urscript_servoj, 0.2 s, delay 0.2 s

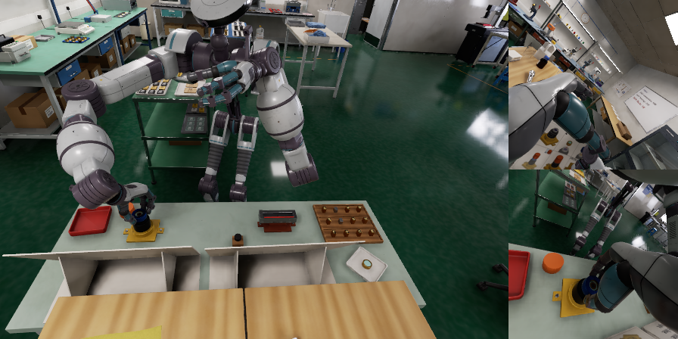R joints 108 24 -93 70 116 -103 -125, 725 -85 101, -1 2 -100, -99 14 1, 40, tips 20 25 153, 30 87 155, 5 83 155. L joints 72 29 -8 139 32 -87 107, 660 143 578, 58 -80 -16, -81 -58 -6, 119, tips 21 13 152, 30 -130 154, 6 -130 154. Torso joints 451. Camera 1249 416 826, -77 -15 -62, -24 97 7
servoj([1.8880, 0.4247, -1.6219, 1.2205, 2.0317, -1.7971, -2.1817]) # right
rq_move(170) # right
set_thumb([0.020, 0.025, 0.153]) # right
set_index([0.030, 0.087, 0.155]) # right
set_middle([0.005, 0.083, 0.155]) # right
servoj([1.2568, 0.5125, -0.1328, 2.4230, 0.5605, -1.5127, 1.8641]) # left
rq_move(0) # left
set_thumb([0.021, 0.013, 0.152]) # left
set_index([0.030, -0.130, 0.154]) # left
set_middle([0.006, -0.130, 0.154]) # left
set_torso([0.451])

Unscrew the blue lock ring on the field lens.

servoj([1.9403, 0.4048, -1.7118, 1.2114, 2.0716, -1.7924, -2.2374]) # right
rq_move(163) # right
set_thumb([0.020, 0.023, 0.153]) # right
set_index([0.030, 0.088, 0.155]) # right
set_middle([0.005, 0.086, 0.155]) # right
servoj([1.2585, 0.5112, -0.1348, 2.4223, 0.5599, -1.5126, 1.8641]) # left
